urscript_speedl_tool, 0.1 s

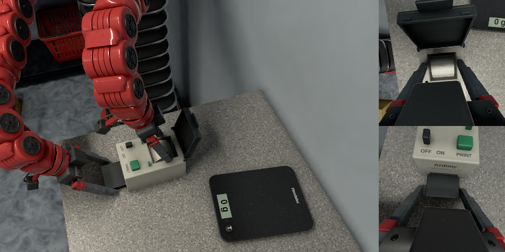R -193 766 409, 57 80 20, 33 0 -95, 80. L -53 697 457, 30 95 10, 33 0 -94, 67. Camera 1693, 1 80 59, 100 -2 0

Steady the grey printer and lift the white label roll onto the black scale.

speedl(in_tool([-0.008, -0.006, 0.000, 0.00, 0.00, 0.00]), a=5) # right
rq_move(128) # right
speedl(in_tool([0.000, 0.000, 0.000, 0.00, 0.00, 0.00]), a=5) # left
rq_move(41) # left
